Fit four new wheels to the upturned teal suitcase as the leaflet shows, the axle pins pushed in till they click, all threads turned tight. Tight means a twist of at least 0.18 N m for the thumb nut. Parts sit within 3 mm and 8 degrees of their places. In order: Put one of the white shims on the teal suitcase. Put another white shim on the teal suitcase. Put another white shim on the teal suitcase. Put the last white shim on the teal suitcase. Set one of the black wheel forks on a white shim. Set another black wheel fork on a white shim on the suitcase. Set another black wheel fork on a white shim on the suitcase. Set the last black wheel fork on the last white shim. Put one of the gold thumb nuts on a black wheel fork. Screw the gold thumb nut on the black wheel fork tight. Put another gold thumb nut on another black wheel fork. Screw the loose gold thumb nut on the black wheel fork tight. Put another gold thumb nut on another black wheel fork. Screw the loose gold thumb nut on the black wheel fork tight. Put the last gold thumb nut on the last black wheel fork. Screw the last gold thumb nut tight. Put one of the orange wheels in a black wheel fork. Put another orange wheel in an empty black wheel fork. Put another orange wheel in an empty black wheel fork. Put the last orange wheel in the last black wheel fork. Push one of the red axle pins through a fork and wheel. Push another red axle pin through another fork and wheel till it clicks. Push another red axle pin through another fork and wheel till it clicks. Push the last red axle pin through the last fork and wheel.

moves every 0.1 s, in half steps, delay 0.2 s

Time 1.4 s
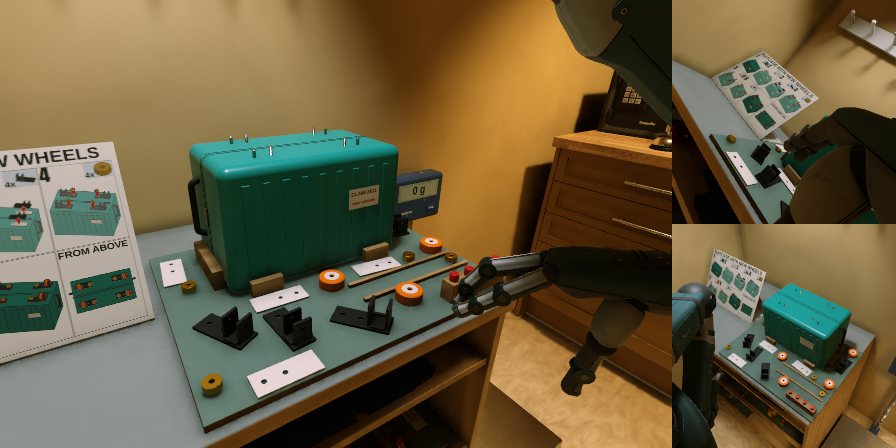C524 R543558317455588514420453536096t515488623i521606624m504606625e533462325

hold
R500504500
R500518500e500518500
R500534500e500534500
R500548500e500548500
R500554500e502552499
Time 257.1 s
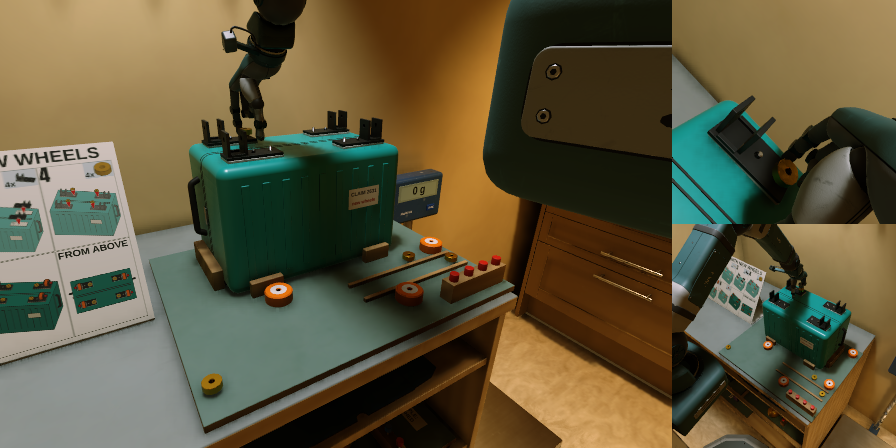C524 R460530429502600497439503579046t515507624i516591625m506544574e519417359

R522500478i499497500
R511500471500498500500i500495500
R498500469500496500500i501495500
R482500470500494500500i503494500
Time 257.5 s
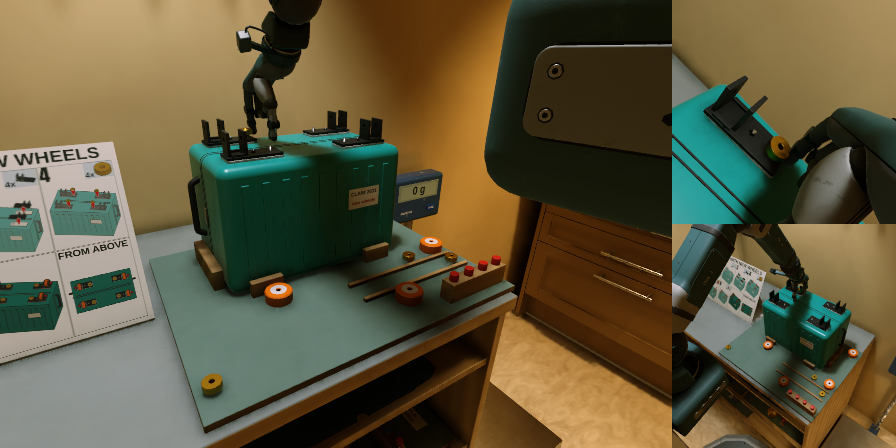C524 R466530426502600497440503580046t515507624i513591625m506544574e522413358

R470500479499492498500
R460502494
R463502510500496500500i502503501
R472502522i501506501
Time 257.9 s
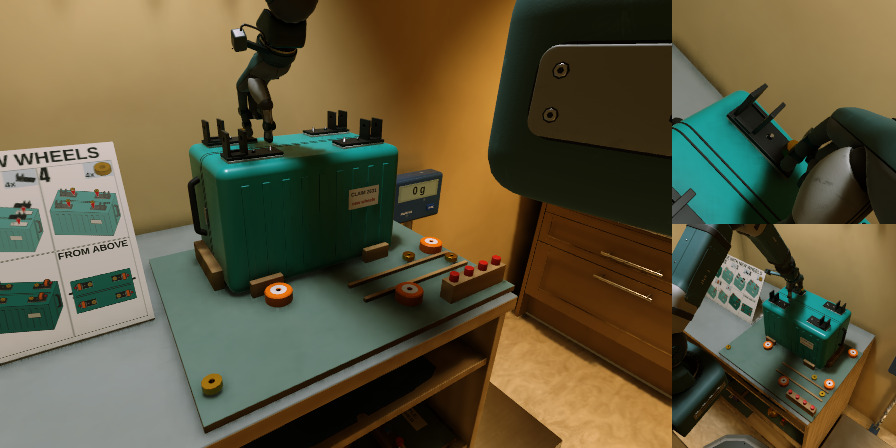C524 R462530422502600497437503578041t515507624i515581625m506544574e520413356

R485502530500500500500i500508501
R500500536500504500500i499508500
R515500531500506500500i499507499
R528500520500506500500
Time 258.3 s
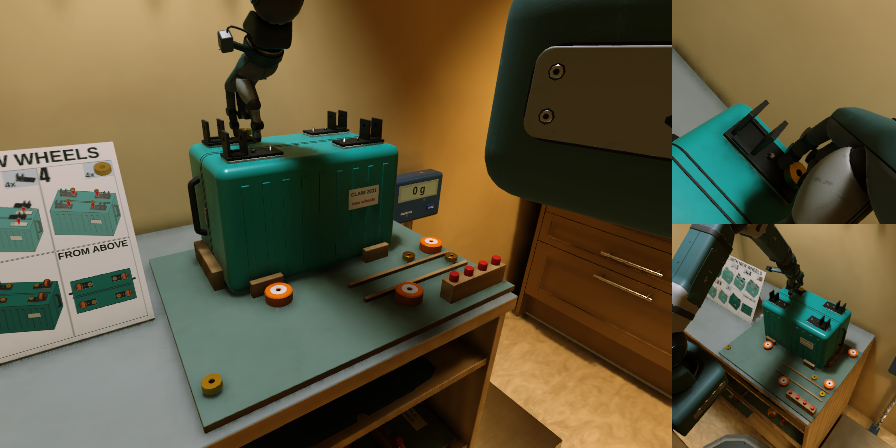C524 R458530427502600497437503578043t515507624i518587626m506544574e518417358

R534500506i498500499
R531500492500504500500i498498500
R523500486i498497500
R511500490i500495501
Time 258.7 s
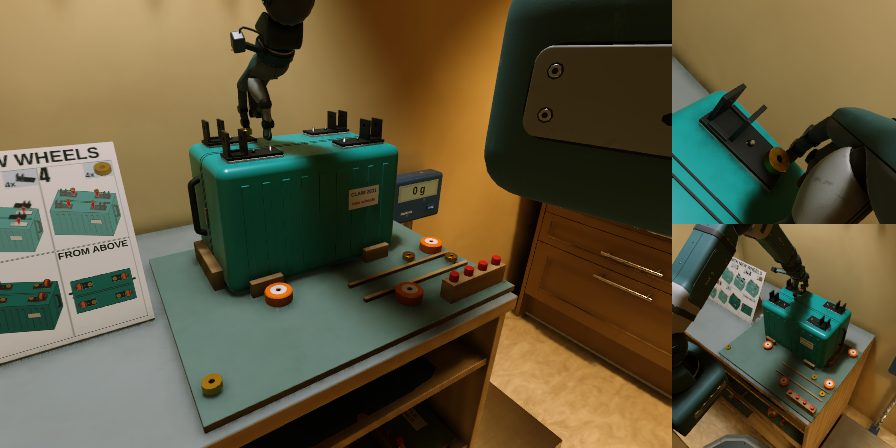C524 R464530429502600497440503580046t515507624i515592625m506544574e521415359

Ri501495501
Ri501496501
Ri501496500
R499500492
